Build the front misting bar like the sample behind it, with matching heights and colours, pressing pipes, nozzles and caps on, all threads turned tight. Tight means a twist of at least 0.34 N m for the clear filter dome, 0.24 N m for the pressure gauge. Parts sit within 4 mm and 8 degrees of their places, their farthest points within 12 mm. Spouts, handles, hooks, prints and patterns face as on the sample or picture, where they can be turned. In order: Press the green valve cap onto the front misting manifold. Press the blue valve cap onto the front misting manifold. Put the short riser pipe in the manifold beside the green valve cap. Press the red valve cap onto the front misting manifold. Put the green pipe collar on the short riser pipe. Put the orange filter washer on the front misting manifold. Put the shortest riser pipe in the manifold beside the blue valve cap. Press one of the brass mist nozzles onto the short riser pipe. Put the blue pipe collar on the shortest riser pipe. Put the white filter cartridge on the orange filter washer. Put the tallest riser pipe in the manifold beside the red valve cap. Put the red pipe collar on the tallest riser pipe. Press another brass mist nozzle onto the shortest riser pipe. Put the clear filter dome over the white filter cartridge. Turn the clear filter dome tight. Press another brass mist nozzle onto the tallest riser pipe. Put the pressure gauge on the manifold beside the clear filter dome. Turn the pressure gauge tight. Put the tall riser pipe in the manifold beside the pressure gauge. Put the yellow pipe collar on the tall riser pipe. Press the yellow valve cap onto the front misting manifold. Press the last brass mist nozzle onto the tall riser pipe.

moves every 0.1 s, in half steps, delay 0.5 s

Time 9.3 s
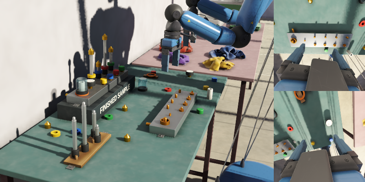C520 R577606741500600500550500587094e654567740 L541606625500600500550500587094e615573640

hold
B500502500
B499506502
B499512503
B498519505
B497525506
B496531508
B496535509
B496539510
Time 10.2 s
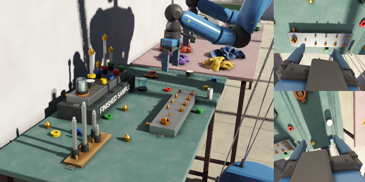C520 R576606740500600500550500587094e654567739 L540606623500600500550500587094e614573639

B495543511
B495546512
B494548513
L500500497 B494550513
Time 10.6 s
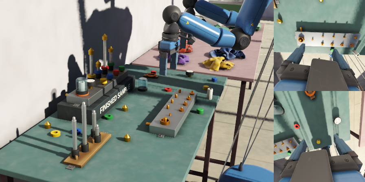C520 R570606726500600500548500588094e649567729 L537606609500600500548500588094e611573628

B494551514
B494551514
B494551513
B494550512
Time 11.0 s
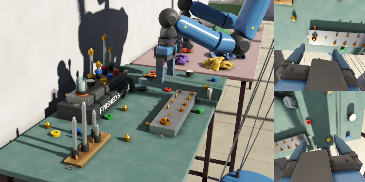C520 R561606704500600500545500589094e640567710 L532606586500600500545500589094e605573608

B495547512
B495544512
B495541511
B496537510
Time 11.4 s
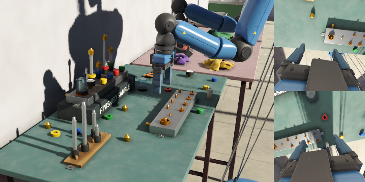C520 R551606677500600500541500591094e630567687 L527606557500600500541500591094e600573584

B497532509
B497527507
B497522505
B498516504
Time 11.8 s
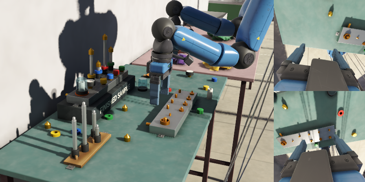C520 R543606653500600500537500593094e621567665 L524606532500600500538500593094e595573561

B499510503
hold
hold
hold
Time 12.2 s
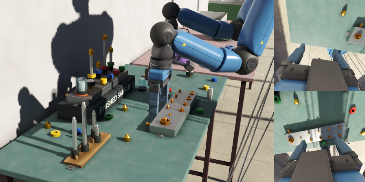C520 R539606637500600500535500594094e616567650 L522606516500600500535500594094e593573545

hold
hold
hold
R509502511500502500500
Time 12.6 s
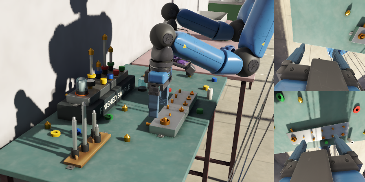C520 R538606632500600500535500594094e614567645 L522606511500600500535500594094e592573540

R521508530501504501500
R537512555502512504500
R549514574502520504500
R557514583502524504500
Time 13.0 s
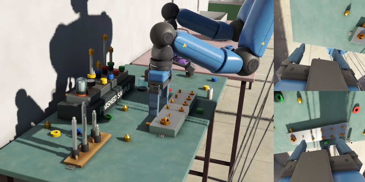C520 R538606633500600500535500594094e614567645 L522606512500600500535500594094e592573540

R558512585503528506500
R560508583505530507500
R558506582506530505460
R560506583504528504460
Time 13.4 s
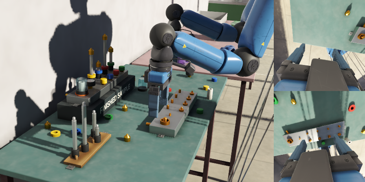C520 R544608641498600501541500591094e620570647 L522606511500600500535500594094e592573540

R560506583504526504460
R561506585504524501500
R561504585504522501467
R560504583504520501500
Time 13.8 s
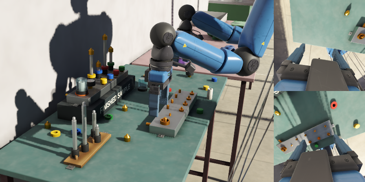C520 R557610660494600504559501581094e635575652 L522606512500600500535500594094e592573540

R561504582504520501500
R561506582501518501500
R560506583501516501500
R560506583503516500500
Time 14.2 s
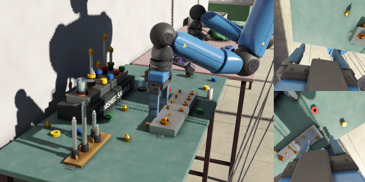C520 R570612679493599507574500567058e647577653 L522606512500600500535500594094e592573540

R561506585503514500500
R561508585503514500500
R561508585501514499500
R558506585501512499500
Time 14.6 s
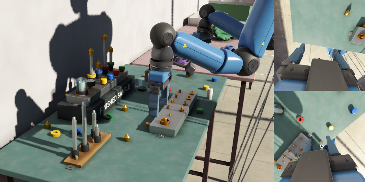C520 R584613697493599510583501556047e654577652 L522606512500600500535500594094e592573540

R558506585503510500500
R558508585503508500500
R555508579501508499500
R541504562
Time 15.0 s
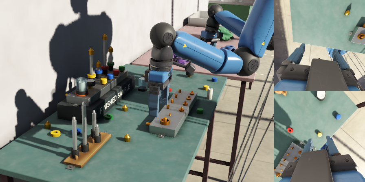C520 R598614715493599511589501546047e655577652 L522606512500600500535500594094e592573540

R526502540501502499500
R512500519
hold
hold
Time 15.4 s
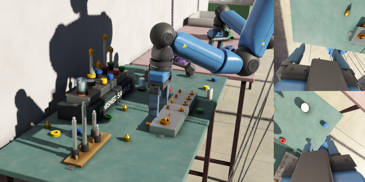C520 R611616733494599513592501539047e652577656 L522606512500600500535500594094e592573540

hold
R500500500
R501508501e500508500 L500506500e500508500
R501522501e500522500 L500520500e500522500
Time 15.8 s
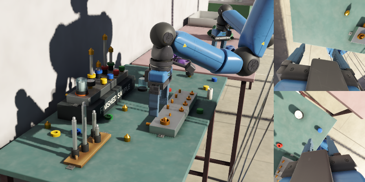C520 R617617740495599513593500537047e651577661 L522606512500600500535500594094e592573540

R500534500e500536500 L500534500e500536500
R499544499e501542499 L500546500e501542501
R499554499e501542499 L500554500e504544501
R500548500e501542499 L500548500e501542501
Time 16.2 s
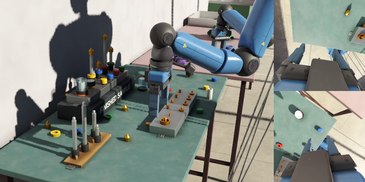C520 R616617740495599513593500537047e651577661 L522607512500600500535500594094e592573540

R501542501e500542500 L501542501e500542500
R501538501e500542500 L500538500e500542500
R500540500e500542500 L500540500e500542500
R500540500e500542500 L500540500e500542500
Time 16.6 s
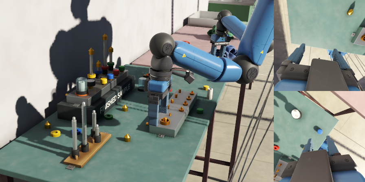C520 R616626740495599513593500537047e651583661 L522615512500600500535500594094e592580540

R500540500e500542500 L500540500e500542500
R500540500e500542500 L500540500e500542500
R500534500e499542501 L500534500e499540499
R500522500e499536501 L501522499e497534497
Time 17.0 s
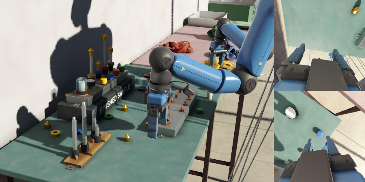C520 R617635740495599513593500537047e651593661 L522625512500600500535500594094e593589540

R500508500 L500508500
hold
hold
hold
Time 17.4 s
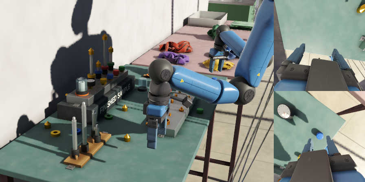C520 R616645740495599513593500537047e651602661 L522634512500600500535500594094e593599540

hold
L509506517
L519510536500502500500
L532512563501506501500
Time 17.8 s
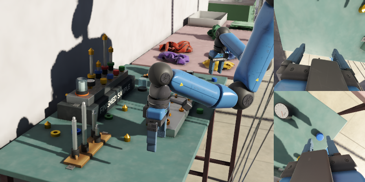C520 R616646740495599513593500537047e651607661 L522636512500600500535500594094e592603540

L543512584502510504500
L549510595502514504500
L549506598502516504460
L549504598503518503460
L550504596503516503460
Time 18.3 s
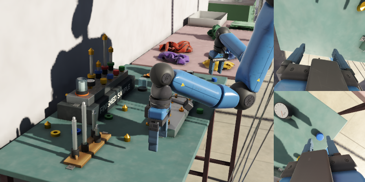C520 R616646740495599513593500537047e651606661 L524637517500600500536500593094e598605543

L549504595503514503500
L550504596503514500467
L553504596503512500500
L552506595501510499500
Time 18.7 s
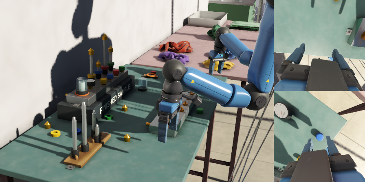C520 R616646740495599513593500537047e651606661 L534639536497600501544501590094e610607549

L550506596501508499500
L549506598501508499500
L550506596500510497500
L549504598500510497500
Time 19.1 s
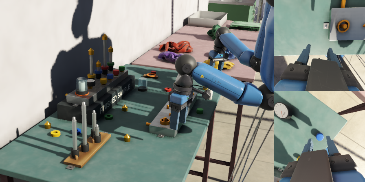C520 R616646740495599513593500537047e651606661 L545640557496600502554501584054e623607550

L548506599500508497500
L545508600501508496500
L542512600500508494500
L539518600498508496500
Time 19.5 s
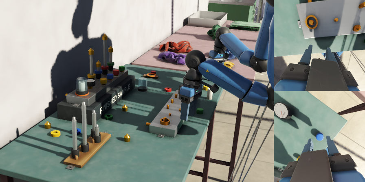C520 R616646740495599513593500537047e651606661 L557641578496600502560501580047e629606545

L535526599500506497500
L530532595501504499500
L521530573
L511522548501502499500
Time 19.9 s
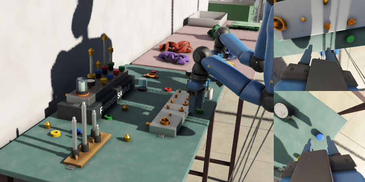C520 R616646740495599513593500537047e651606661 L568643599498600501566501576047e623607545

L504512525
hold
hold
hold
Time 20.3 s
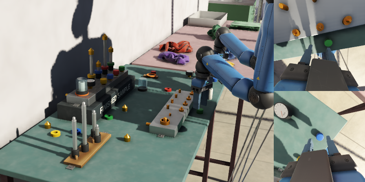C520 R616647740495599513593500537047e651606661 L576648620499600500569501572047e616607553

L499512499
L497526500
L497530500
L500524500
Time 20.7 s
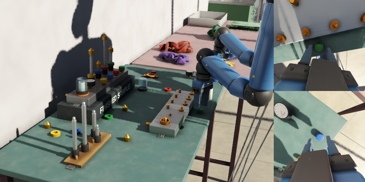C520 R616647740495599513593500537047e651606661 L577651627500600500570500572047e614607557

L501514499
hold
L500500500
L500500500500500500469
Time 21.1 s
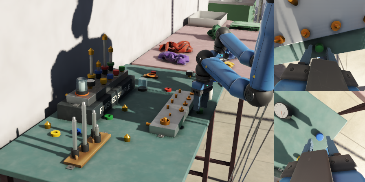C520 R616647740495599513593500537047e651606661 L577654627500600500570500572047e614607557

hold
hold
hold
hold
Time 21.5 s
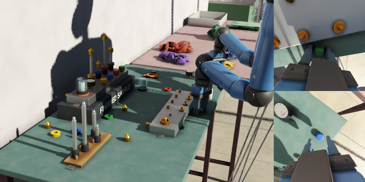C520 R616646740495599513593500537047e651606661 L577658626500600500570500572047e615607556

hold
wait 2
L500498500
L502492504
L505482510501504501500
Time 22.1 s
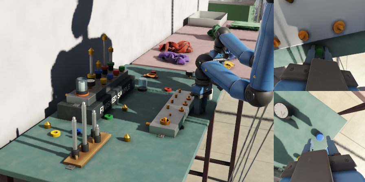C520 R616647740495599513593500537047e651606661 L577658626500600500570500572030e615607556

L510464525503512503500
L514450542504518504500
L510444558506524505500
L502444569506528505500
L490456580503530503500
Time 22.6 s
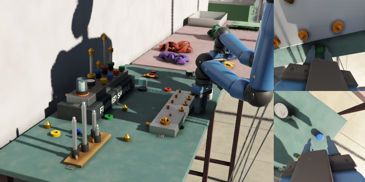C520 R616647740495599513593500537047e651606661 L577656627500600500570500572029e614607556

L479470583499530499500
L473486581496526496500
L471500574493522496500
L477508555494514497500
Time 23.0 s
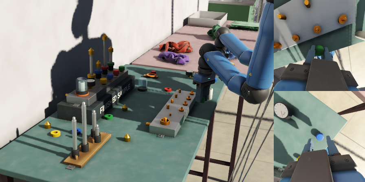C520 R616646740495599513593500537047e651606661 L580646637497600504580500560029e613606562

L486508533
L495504514500502500500
hold
hold
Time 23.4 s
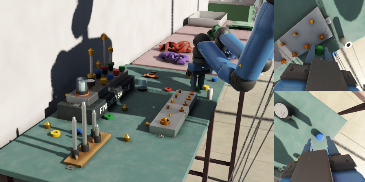C520 R616647740495599513593500537047e651606661 L575641655499600503591500542029e606601579

hold
L500508500
L500514500
L500516500
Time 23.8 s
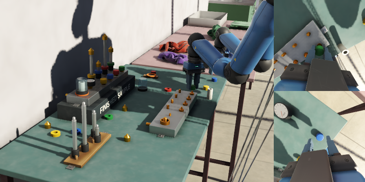C520 R616647740495599513593500537047e651606661 L572642662500600500593500537029e602597589

L500514500
L501516499
L500520500
L500522500
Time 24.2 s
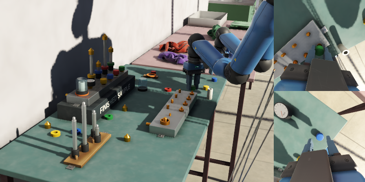C520 R616647740495599513593500537047e651606661 L573643662500600500593500537029e602597588

L500528500
L501536499
L500542497
L499542499
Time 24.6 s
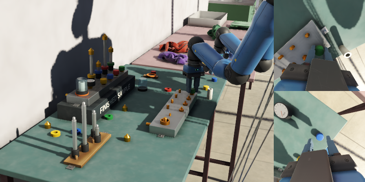C520 R616646740495599513593500537047e651606661 L573647662500600500593500537029e602597588

hold
hold
R495514506 L499528499
R495528509 L499514499
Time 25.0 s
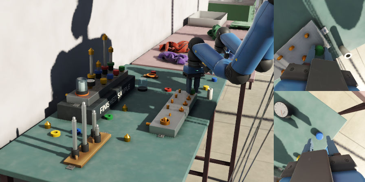C520 R617646740495599513593500537047e651606661 L573647662499600501593500537029e602597588

R496540507 L500504500
R499542504 L500496500
R500534500 L500494500
R501524499
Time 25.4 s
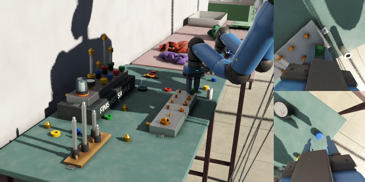C520 R617646740495599514593500537047e651606661 L573647662499600501593500537029e602597588

R501512499
hold
hold
R500500500499500501500 L500496500
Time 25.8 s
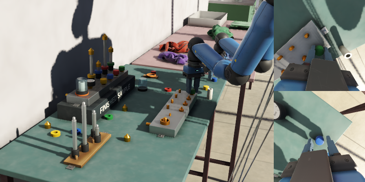C520 R616655741495599513593500537047e651607661 L573647662500600501593500537029e603598588

R500500500499500501469 L500500500499500499511
hold
hold
hold
hold
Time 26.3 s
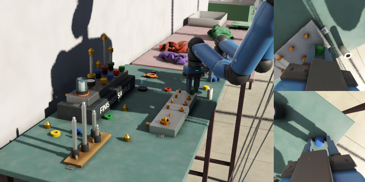C520 R616657741495599513593500537047e651607660 L573647662500600501593500537029e603598588

hold
R500498497 L500498497
R501492493 L499484499
R500484482500494500500 L496468499500498500500
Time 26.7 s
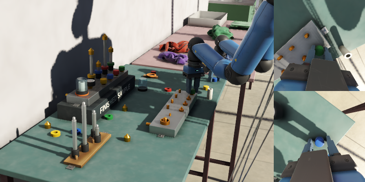C520 R617657741494599513593500537043e651607661 L573647662500600501593500537036e603597588

R495474455500484500500 L479456487501494501500
R488466430500474500500 L456452471506490503500
R479462416500468500500 L437460454507486504500
R471460409501464501500 L425472440507484504500
